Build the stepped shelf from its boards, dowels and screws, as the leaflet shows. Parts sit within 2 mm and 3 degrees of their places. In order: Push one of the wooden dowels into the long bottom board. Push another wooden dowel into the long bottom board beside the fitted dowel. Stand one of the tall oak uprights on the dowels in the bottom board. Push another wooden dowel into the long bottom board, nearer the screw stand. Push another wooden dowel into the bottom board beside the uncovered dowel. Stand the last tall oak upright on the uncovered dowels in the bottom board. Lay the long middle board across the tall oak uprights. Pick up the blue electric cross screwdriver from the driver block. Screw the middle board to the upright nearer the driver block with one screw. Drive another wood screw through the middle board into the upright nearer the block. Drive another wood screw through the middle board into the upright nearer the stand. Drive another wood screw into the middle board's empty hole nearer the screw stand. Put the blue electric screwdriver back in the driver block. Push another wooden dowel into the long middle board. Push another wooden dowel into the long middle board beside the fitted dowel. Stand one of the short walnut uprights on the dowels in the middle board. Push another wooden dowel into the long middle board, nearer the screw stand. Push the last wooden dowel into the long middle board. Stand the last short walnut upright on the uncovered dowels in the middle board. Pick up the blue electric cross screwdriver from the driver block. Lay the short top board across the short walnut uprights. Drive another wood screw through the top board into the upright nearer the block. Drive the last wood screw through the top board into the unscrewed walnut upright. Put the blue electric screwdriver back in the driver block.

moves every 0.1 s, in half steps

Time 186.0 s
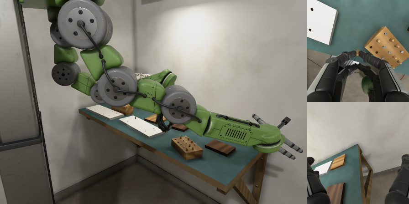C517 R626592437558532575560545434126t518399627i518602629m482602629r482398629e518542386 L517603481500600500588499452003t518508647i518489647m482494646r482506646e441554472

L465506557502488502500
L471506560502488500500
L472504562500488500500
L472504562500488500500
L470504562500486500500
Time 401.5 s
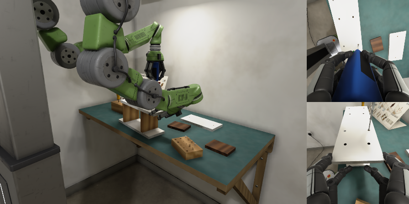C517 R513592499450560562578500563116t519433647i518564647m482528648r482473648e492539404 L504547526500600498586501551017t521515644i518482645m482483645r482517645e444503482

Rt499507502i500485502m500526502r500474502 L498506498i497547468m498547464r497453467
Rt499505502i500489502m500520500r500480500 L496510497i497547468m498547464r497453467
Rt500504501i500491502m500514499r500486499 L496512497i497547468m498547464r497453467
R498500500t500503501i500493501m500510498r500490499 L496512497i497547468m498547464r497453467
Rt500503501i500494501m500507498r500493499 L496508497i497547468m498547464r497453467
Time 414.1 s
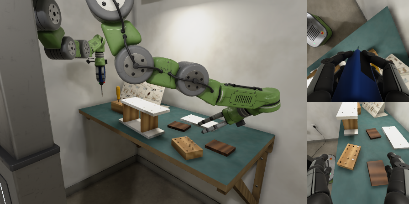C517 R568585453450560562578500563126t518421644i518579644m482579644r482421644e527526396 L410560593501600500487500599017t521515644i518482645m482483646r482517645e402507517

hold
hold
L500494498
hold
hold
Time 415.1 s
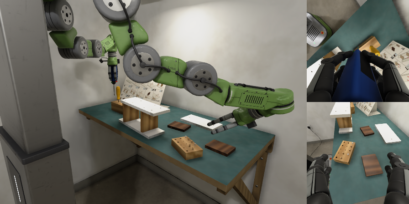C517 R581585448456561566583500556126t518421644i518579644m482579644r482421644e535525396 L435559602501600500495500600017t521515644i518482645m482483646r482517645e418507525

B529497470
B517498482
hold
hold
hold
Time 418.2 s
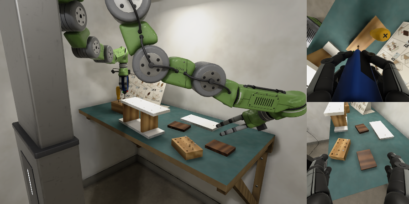C517 R587585446459560568585500552126t518421644i518579644m482579644r482421644e540526395 L448579605502600498507502600017t521515644i518482645m482483646r482517645e430514531

L499540496
L499544496
L498544498
L498536498
L499524496
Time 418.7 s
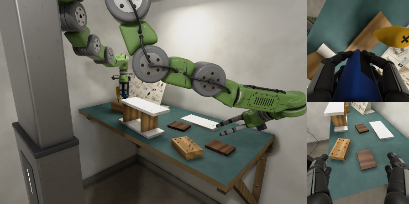C517 R587585446459560568585500552126t518421644i518579644m482579644r482421644e540526395 L448591605502600498507502600017t521515644i518482645m482483646r482517645e431515532

L499512496
L498504498
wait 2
Li499547468m499547465r499453467
Li499547468m499547465r499453467
L499498496t498475487i499538479m499539477r499462478
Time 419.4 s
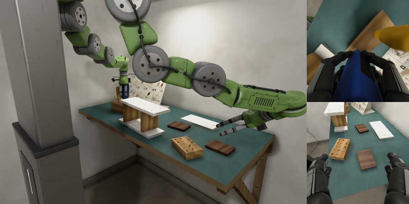C517 R587585445459560568585500552126t518421644i518579644m482579644r482421644e540526395 L448594605502600498507502600017t521515644i518482645m482483646r482517645e431515532

Lt499491497i500515495m500515495r500485495
Lt500501500i500500501m500500501r500500501
Lt500501500i500499500m500499500r500501500
Lt500501499i500499499m500499499r500501499
Lt500501499i500499499m500498499r500501499
L498500498t499506500i500495500m500493500r500506500
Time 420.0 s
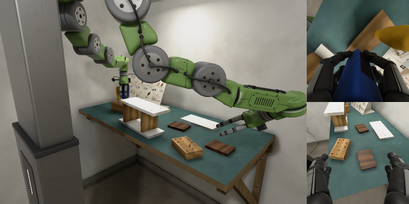C517 R587585445459560568585500552126t518421644i518579644m482579644r482421644e540526395 L448593605502600498507501600023t522518645i518479645m482481646r482520646e431516532

Lt498515501i500487500m500486500r500514500
Lt497518502i500483501m500482500r500516500
Lt498511501i500489501m500489500r500510500
Lt499503501i500497501m500496501r500504501
Lm500501500
Lm500502500r500499500
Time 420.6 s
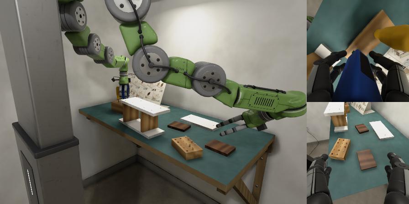C517 R587585445459560568585500552126t518421644i518579644m482579644r482421644e540526395 L448594605502600499508501600053t519534647i518465647m482465647r482535647e431515532

L499488496r500499500
L499476496
L498456498
L498438498
L498424498
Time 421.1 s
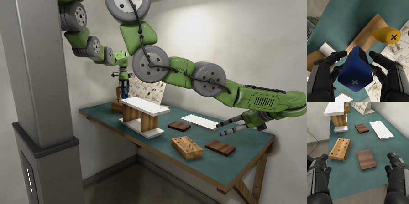C517 R587585445458560568585500552126t518421644i518579644m482579644r482421644e540526395 L448584605502600499507501600052t519534647i518466647m482466646r482534647e430516531

L499418496
L499414496498500500500
L501416494t500497500i500503500m500503500r500497500
L509430483498506500500t500491500i500509500m500508500r500492500
L520446467500514500500t500488500i500512500m500512500r500488500
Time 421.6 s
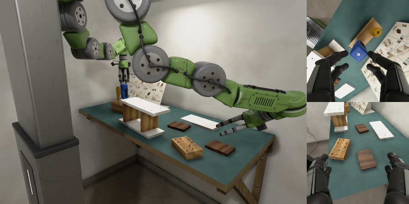C517 R587585445459560568585500552126t518421644i518579644m482579644r482421644e540526395 L450564603503600498510501599042t519528647i518471647m482470646r482530647e431510530

L537468444500524502500t500488500i500513500m500512500r500488500
L553486424500534502500i500511500m500512500r500488500
L563504410498540502500t500495500i500506500m500505500r500495500
L569512401498544500500t500496500i500504500m500505500r500495500
L570516397498546500500t500491497i500513495m500511496r500488495
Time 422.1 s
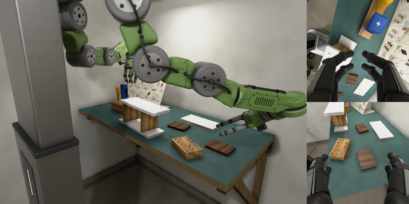C517 R588585445458560568585500552126t518421644i518579644m482579644r482421644e540526395 L465562582501600499542501591018t519517647i518483647m482483646r482517647e436516515

L569516399498546500500t500498500i500501500m500502500r500498500
L569516399498548500500
L569516399500548500500i500495502
L569514399500546500500
L569514399498546500500
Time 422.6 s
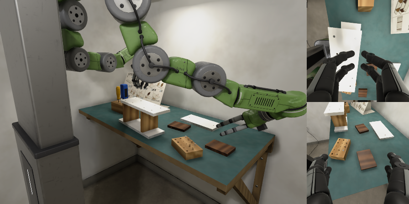C517 R588585445458560568585500552126t518421644i518579644m482579644r482421644e540526395 L484566556500600499576500565015t519515647i518484647m482484646r482516647e440522497

L569514399498546500500
L567516401500546500500
L567514402500544500500
L567514401498544500500
L569514401498546500500
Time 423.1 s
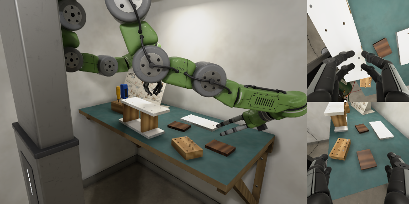C517 R588585445458560568585500552126t518421644i518579644m482579644r482421644e540526395 L502570530499600499596501529015t519515647i518484647m482484646r482516647e444525484

L567514402498546500500e522500467
L567514402498546498500e524500470
L567514402498544498500e528502471
L567518402500544498500e531504473
L564524406500542498500
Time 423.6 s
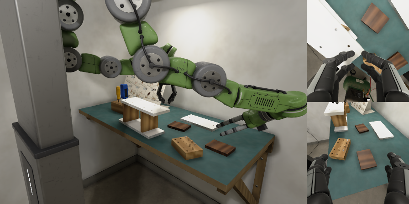C517 R588586445458560568585500552126t518421644i518579644m482579644r482421644e540526395 L521575504499600500599501488015t519515647i518484647m482484646r482516647e450526476

L561538410498540498500
L556554417498538498500
L553570422498536498500
L550580428498534498500
L547584431498532498500
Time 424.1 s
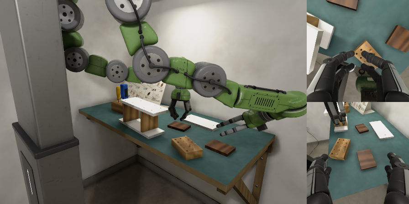C517 R588585445459560568585500552126t518421644i518579644m482579644r482421644e539526395 L536592483498600500590502456015t519515647i518484647m482484646r482516647e460530469

L545582435501530496500
L536572448501524496500
L525560462499518496500
L512540480
L503522492498502498500
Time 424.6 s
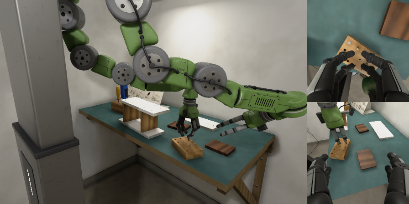C517 R588586445458560568585500552126t518421644i518579644m482579644r482421644e539526395 L544607472499600500581501441015t519515647i518484647m482484646r482516647e468532465

L498508500
L498502502500500498500
hold
L498498502
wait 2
L495498503
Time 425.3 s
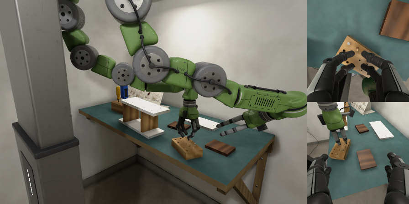C517 R588585445458560568585500552126t518421644i518579644m482579644r482421644e540526395 L544608472500600500581500441015t519515647i518484647m482484646r482516647e468532465

L495498505
hold
hold
hold
L496504499
L496508499
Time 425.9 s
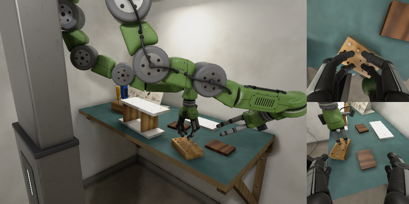C517 R588585445458560568585500552126t518421644i518579644m482579644r482421644e539526395 L544609472500600500581500441015t519515647i518484647m482484646r482516647e468532465

L498514500
L498518500500502500500
L496520499
L496518499
L496514499
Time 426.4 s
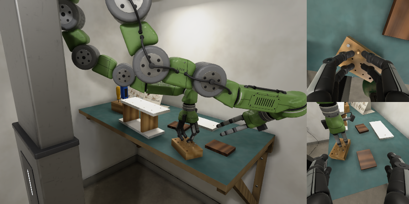C517 R588586445458560568585500552126t518421644i518579644m482579644r482421644e539526395 L544614472499600500580501440015t519515647i518484647m482484646r482516647e469533465

L498506500
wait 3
L498500502
hold
L498498502
Lt500497500i500503500m500502500r500497500
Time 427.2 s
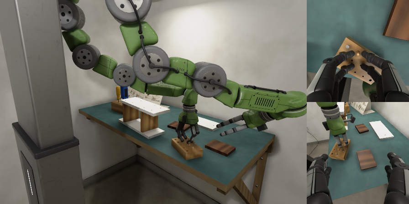C517 R588585445458560568585500552126t518421644i518579644m482579644r482421644e539526395 L544615472499600500580500440015t519515647i518484647m482484646r482516647e469533466

Lt500495500i500505500m500505500r500495500
Lt500495500i500505500r500495500
Lt500495500i500505500m500505500r500495500
Lt500495500i500505500m500505500r500495500
Lt499500500i500501500m500505500r500495500
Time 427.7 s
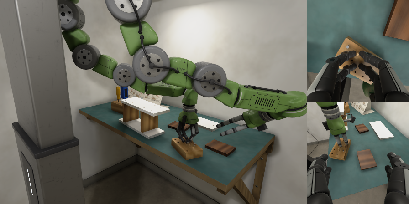C517 R588585445458560568585500552126t518421644i518579644m482579644r482421644e539526395 L544614472500600500580500440005t519510647i518489648m482491647r482509647e469533466

Lm500505500r500494500
Lt500496498i500504498m500502499r500498499
Lt500492497i500509497m500506497r500494497
Lt500490496i500512495m500509495r500491495
hold
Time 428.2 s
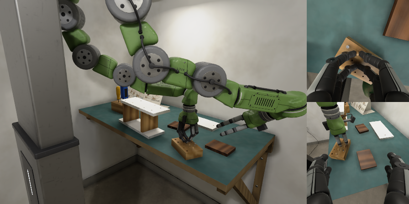C517 R588585445458560568585500552126t518421644i518579644m482579644r482421644e540526395 L544615472499600500580500440003t518509647i518489647m482494646r482506646e469533466

Li500512495
hold
L496496501
L496494501
L498492500
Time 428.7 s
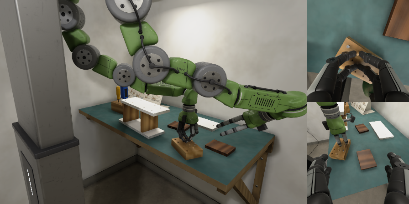C517 R588586445458560568585500552126t518421644i518579644m482579644r482421644e539526395 L544614473500600500580500440003t518509647i518490647m482494646r482506646e469533466

L498492500
hold
hold
hold
L498494500
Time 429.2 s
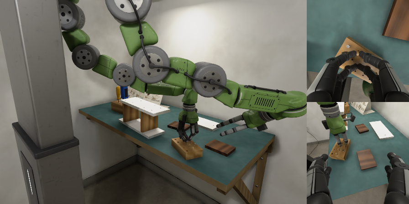C517 R588585445458560568585500552126t518421644i518579644m482579644r482421644e539526395 L544613473499600500580500440003t518509647i518489647m482494646r482506646e469533466

L496488499
L496478499
L498470502
L496462501
L493456505t501492497i499512495
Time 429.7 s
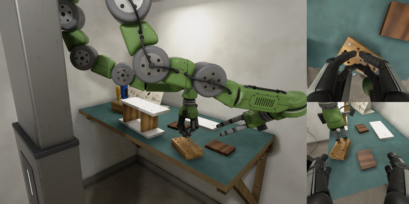C517 R588585445458560568585500552126t518421644i518579644m482579644r482421644e539526395 L544606473500600500580500440003t518509647i518489647m482494646r482506646e467532465

L488454512i499512495
L482454519i499512495
L475456528i499512495
L469456535i499512495
L464456538i499512495
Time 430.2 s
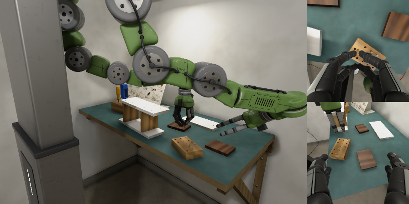C517 R588585445458560568585500552126t518421644i518579644m482579644r482421644e540526395 L538595479500600500580500440003t519509647i518489647m482494646r482506646e462531467

L462458542i499512495
L461458544i499512495
L462458542i499512495
L462458542500498500500i499512495
L461458544500496500500i499512495
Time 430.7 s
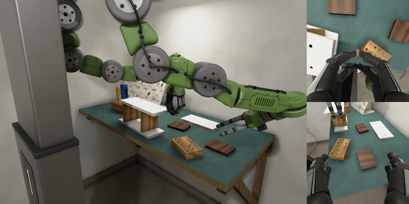C517 R588585445458560568585500552126t518421644i518579644m482579644r482421644e540526395 L529584491501600500581499441003t519509647i518489647m482494646r482506646e454530471

L461458544500494502500
L462458542500492502500
L462458542502488502500
L461458544502484502500
L461460544500482500500
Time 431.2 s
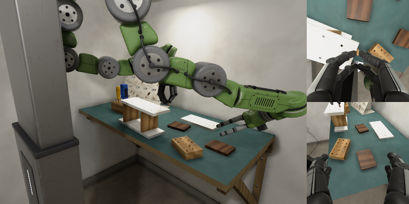C517 R588585445458560568585500552126t518421644i518579644m482579644r482421644e540526395 L519573502500600500587500450003t519509647i518489647m482494646r482506646e449526473

L461462544500480500500
L461470544500480502500
L459478547500480502500
L456490549500478500500
L456498551502478500500
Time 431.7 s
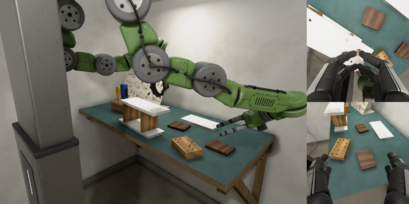C517 R588585445458560568585500552126t518421644i518579644m482579644r482421644e540526395 L509567514500600500595499468003t519509647i518489647m482494646r482506646e444523477

L454504551502478500500
L454506551500478500500
L454510551500476500500
L454510552500476500500
L454508552502476500500
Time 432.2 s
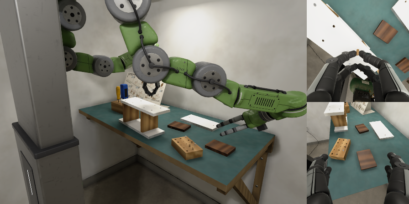C517 R588585445458560568585500552126t518421644i518579644m482579644r482421644e540526395 L497569528501600500599499488003t519509647i518489647m482494646r482506646e439525480

L454508552502478500500
L454508552500478502500
L454510552500478500500
L456512549502478500500
L462514542502480500500
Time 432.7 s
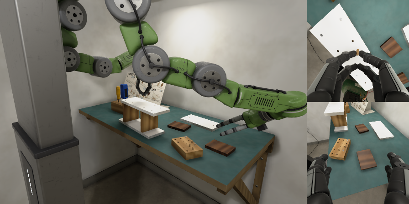C517 R588585445458560568585500552126t518421644i518579644m482579644r482421644e540526395 L486572542500600500600500509003t519509647i518489647m482494646r482506646e437527484

L470514533500486500500
L478516522500490500500
L488514512502494500500
L493510505
hold
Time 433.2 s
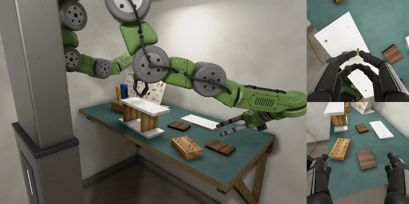C517 R588585445458560568585500552126t518421644i518579644m482579644r482421644e540526395 L482576546500600500599500515003t519509647i518489647m482494646r482506646e435529486

L498502500500500500500
L498500498
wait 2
L498500500
L498504498498500500500
L498508498e504496503
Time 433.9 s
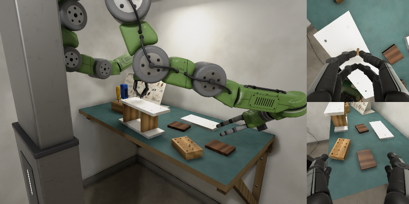C517 R588585445458560568585500552126t518421644i518579644m482579644r482421644e540526395 L483576546500600500599500515003t519509647i518489647m482494646r482506646e435529486

L498510498498500502500e504498503
L500512498e504502503
L500514498e502504502
L498510498
L496508497
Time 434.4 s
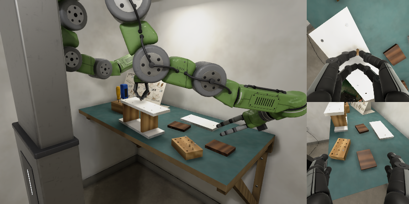C517 R588585445458560568585500552126t518421644i518579644m482579644r482421644e540525395 L483580545499600499599501515003t519509647i518489647m482494646r482506646e436529486

L496506499
hold
L496502497498500500500
hold
hold
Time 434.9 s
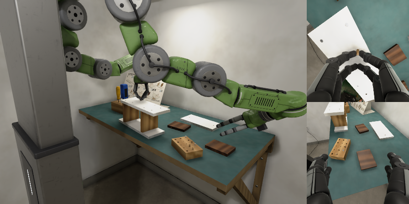C517 R588585445458560568585500552126t518421644i518579644m482579644r482421644e540525395 L483580545499600499599501515003t519509647i518490647m482494646r482506646e436529486

Lt499494497i500509496m500506497r500494497
Lt500498499i500503499m500502499r500498499
Lt500501500i500499500m500499500r500501500
Lt500501500m500499500r500501500
Lt500502500i500498500m500498500r500502500
Lt500502500i500497500m500498500r500502500
Lt500504500i500495500m500495500r500506500
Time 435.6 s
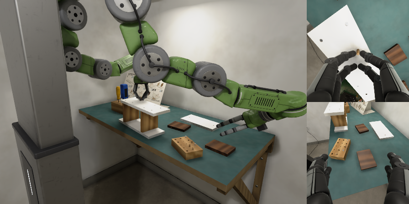C517 R588585445458560568585500552126t518421644i518579644m482579644r482421644e540525395 L483581545499600498599501515009t519512647i518487647m482491646r482508646e436529486

Li500497500
Li500499500m500496501
Lm500497501r500503501
hold
L498498500r500501500
L498494500
L498488500502500498500
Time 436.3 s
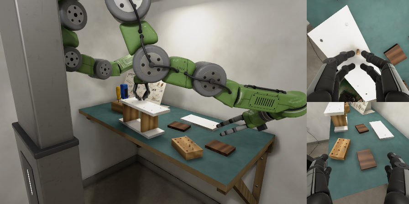C517 R588585445458560568585500552126t518421644i518579644m482579644r482421644e540525395 L483580545499600498599501515014t519515647i518485647m482486647r482514647e436529486

L498482502t499496500i500503500m500503500r500497500
L496480501t499494499i500506500m500505500r500495500
L496482499502500500500t500494499m500505500
Lt500494500i500506500m500505500r500495500
L498496500t500495500i500506500m500505500r500495500
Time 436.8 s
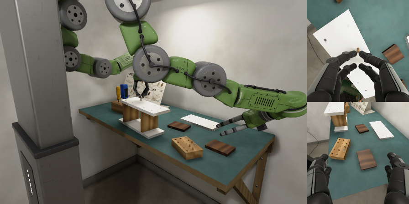C517 R588585445458560568585500552126t518421644i518579644m482579644r482421644e540525395 L483576545500600500599500515002t519508646i518491647m482491647r482509647e435528486

Lt500496500i500505500m500505500r500495500
L498502500t500498499i500504498m500504498r500497499
L498504500t500495498i500507497m500507497r500494498
L496508499i500507497r500494497
L496510499
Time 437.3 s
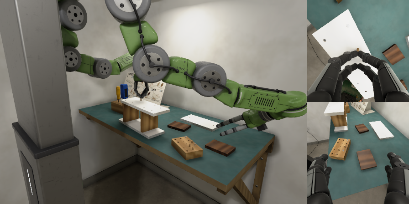C517 R588585445458560568585500552126t518421644i518579644m482579644r482421644e540525395 L483577545500600500599500515000t518506647i518493647m482494647r482507647e435528486

L496512497
L496516497t500493497i500510496m500509496r500491496
L496520497
L494522497
L494524497
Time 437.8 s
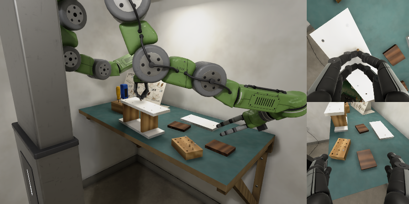C517 R587585445459560568585500552126t518421644i518579644m482579644r482421644e540525395 L483579545500600501599500515000t518504646i518494646m482494646r482506646e435530485

L494528497
L492528497
L492528497
L492528497
hold
